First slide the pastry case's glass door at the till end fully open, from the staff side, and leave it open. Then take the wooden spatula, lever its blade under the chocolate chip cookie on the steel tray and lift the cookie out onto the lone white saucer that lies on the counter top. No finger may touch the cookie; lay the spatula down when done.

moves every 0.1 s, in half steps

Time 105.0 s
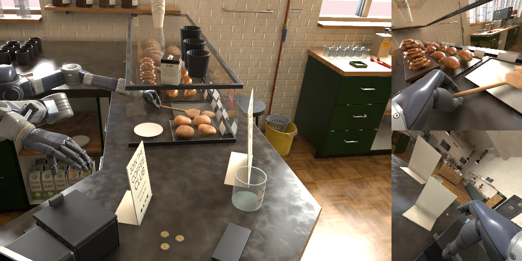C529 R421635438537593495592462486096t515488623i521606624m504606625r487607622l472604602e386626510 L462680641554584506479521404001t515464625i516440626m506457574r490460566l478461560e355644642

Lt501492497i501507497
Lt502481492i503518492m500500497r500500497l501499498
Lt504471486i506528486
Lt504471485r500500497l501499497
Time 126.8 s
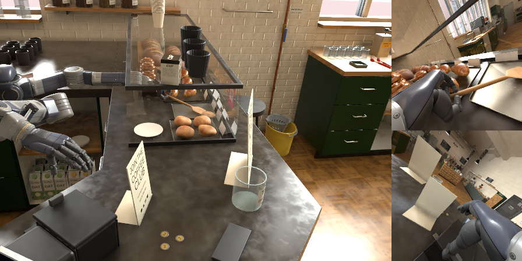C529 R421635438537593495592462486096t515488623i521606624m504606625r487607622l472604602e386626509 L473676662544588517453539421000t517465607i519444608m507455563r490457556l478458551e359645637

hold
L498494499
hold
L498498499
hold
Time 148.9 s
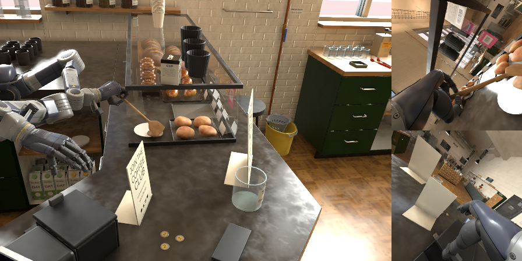C529 R421635438537593495592462486096t515488623i521606624m504606625r487607622l472604602e386626510 L429650588538566564437570465001t519466607i519444608m507455562r490457555l478458550e364620618

L491502511
L492500508
hold
hold
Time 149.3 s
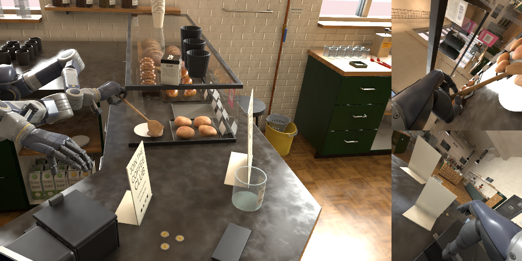C529 R421635438537593495592462486096t515488623i521606624m504606625r487607622l472604602e386626510 L428650590538566564437570465001t519466607i519444608m507455562r490457555l478458550e364620619

hold
L496498505493500497500
L493500510483500493500e492502518
L491500511481502490500
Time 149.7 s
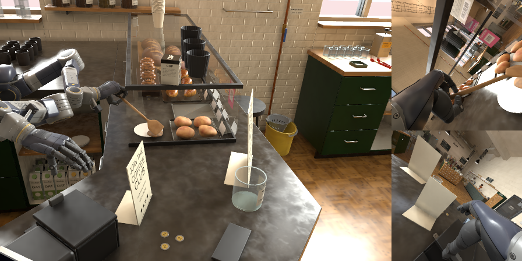C529 R421635438537593495592462486096t515488623i521606624m504606625r487607622l472604602e386626510 L428650591540570559439569460001t518466607i519444608m507455562r490457555l478458550e363620621

L489498511479502489500
L489502511473498491500
L488504508471496492500
L488508502471492496500
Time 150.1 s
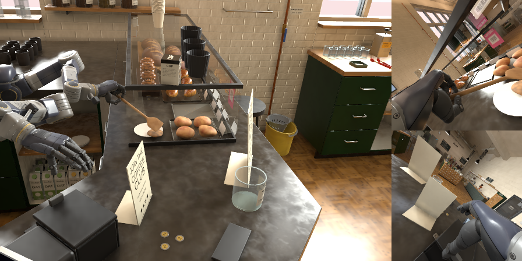C529 R421635438537593495592462486096t515488623i521606624m504606625r487607622l472604602e386626510 L426651592545578545445563446001t518466607i519444608m507455562r490457555l478458550e361623627

L488510497469486502500e506518501
L488514493467484506500e508516497
L489514491467484506500e506508496
L488512493467484506500e501498498
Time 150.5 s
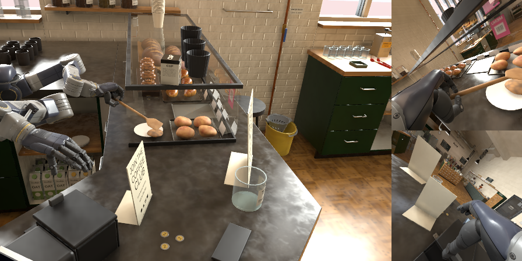C529 R421635438537593495592462486096t515488623i521606624m504606625r487607622l472604602e386626510 L423655590537588529451545425001t518466607i519445608m507455562r490457555l478458550e362627627

L486512492467484506500e498494499
L486512492468482504500e498496499
L488512488468482504500e501498498
L491512481470482505500e502496494
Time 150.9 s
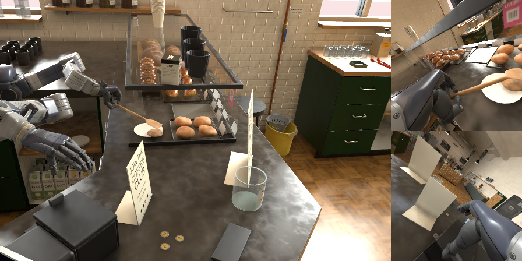C529 R421635438537593495592462486096t515488623i521606624m504606625r487607622l472604602e386626510 L421659587531594510461523411001t518466607i519445608m507455562r490457555l478458550e362626627

L491512475471480503500e505496489
L489512469471478501500e506496485
L490512463471478501500e510498482
L491510459472478499500e511498479
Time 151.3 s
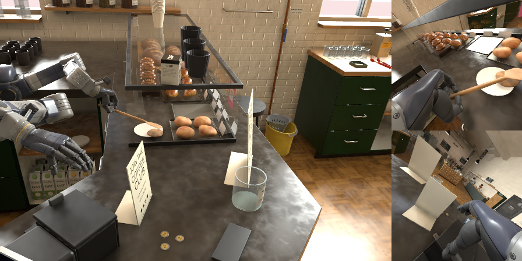C529 R421635438537593495592462486096t515488623i521606624m504606625r487607622l472604602e386626510 L419661580530595496474504403001t518466607i519444608m507455562r490457555l478458550e363625624

L491510455472476499500e513500475
L491510455474474500500e514504473
L491510455474476500500e514506473
L492510453475476498500e508496477
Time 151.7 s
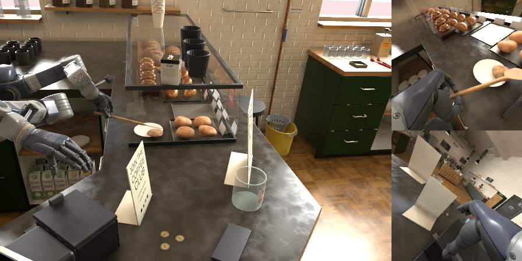C529 R421635438537593495592462486096t515488623i521606624m504606625r487607622l472604602e386626510 L418664568533592481496482402001t519466607i519444608m507455562r490457555l478458550e366625618

L491512455475474498500t500491496e507496479
L489510454474476500500t500490495i502510493e506496481
L490510457474478500500t500489495i502511492e504496484
L494506469481482498500t501488494e505502489
